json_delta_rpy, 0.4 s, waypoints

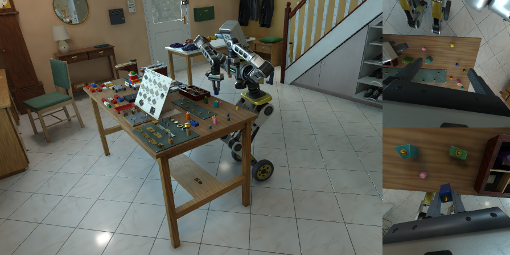R 272 39 897, 0 1 -100, 48 -87 -1, 26. L 240 241 1052, 0 0 -100, 0 100 0, 110. Base. Camera 1158 1874 1609, -30 -84 -45, -92 37 -8

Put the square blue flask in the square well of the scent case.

{"right": {"position": {"x": 54.9, "y": -134.6, "z": 35.1}, "rotation": {"roll": -0.5, "pitch": 0.6, "yaw": -17.9}, "grip": 0.01}, "left": {"position": {"x": -0.1, "y": -0.2, "z": 0.1}}, "base": {"forward": -0.1, "left": 0.0, "turn_left": 0.0}}
